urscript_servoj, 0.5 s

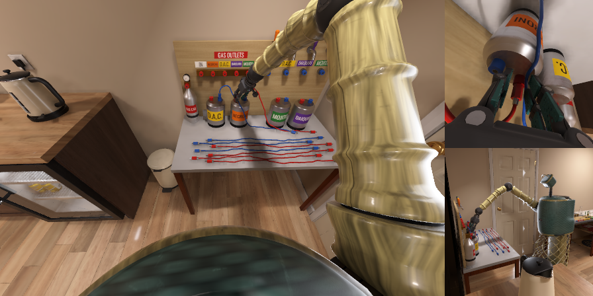R joints 128 9 6 77 16 -21 -43, 1019 -223 222, 53 22 -82, -40 92 -1, 34. Torso joints 557. Base. Camera 131 -10 686, 69 -8 -72, -12 -99 0
servoj([2.2426, 0.1591, 0.1081, 1.3430, 0.2741, -0.3717, -0.7499])
rq_move(177)
set_torso([0.557])
set_base([0.000, 0.000, 0.0000])

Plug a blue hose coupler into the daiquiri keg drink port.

servoj([2.3515, 0.2142, 0.0764, 1.4357, 0.2092, -0.4967, -0.8068])
set_base([0.000, 0.000, -0.0002])
